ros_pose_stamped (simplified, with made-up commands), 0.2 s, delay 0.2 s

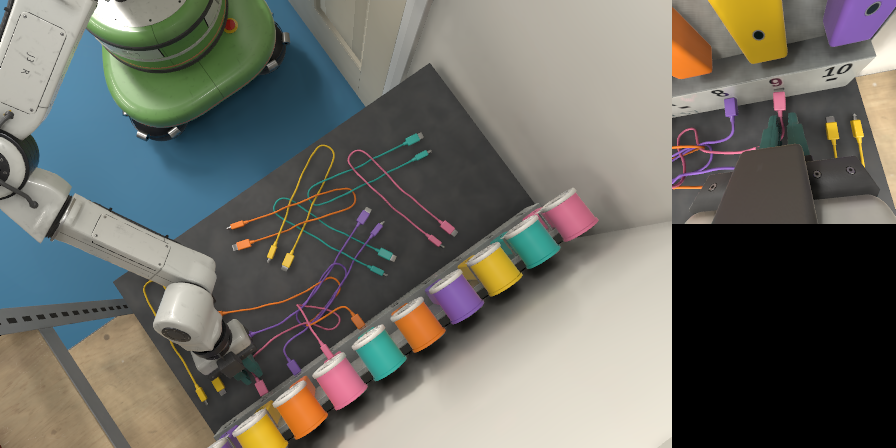R 923 -270 39, 62 0 -78, -1 -100 0, 14. Base. Camera 877 -49 1124, -8 6 -100, 58 81 0
pose: {position: {x: 0.9226, y: -0.2701, z: 0.0390}, orientation: {x: 0.944, y: -0.003, z: 0.331, w: 0.001}}
gripper: {position: 0.0140}
base: {forward: 0.0000, left: 0.0000, turn_left: 0.000}

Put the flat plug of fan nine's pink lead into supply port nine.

pose: {position: {x: 0.9253, y: -0.2708, z: 0.0397}, orientation: {x: 0.944, y: -0.003, z: 0.330, w: 0.001}}
gripper: {position: 0.0113}
base: {forward: -0.0001, left: 0.0000, turn_left: 0.000}
